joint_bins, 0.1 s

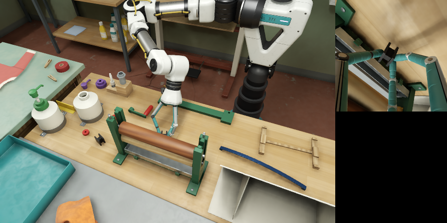R joints 87 73 -92 124 -120 64 126, 532 -257 51, 49 6 -87, -34 93 -14, 16, tips 0 -24 199, 5 8 196, -5 8 196. Torso joints 288. Base. Camera 1010 39 830, -57 -34 -75, -46 89 -5

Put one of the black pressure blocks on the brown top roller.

137 123 131 127 136 136 132 28 128 128 128 128 128 128 128 128 128 128 128 128 128
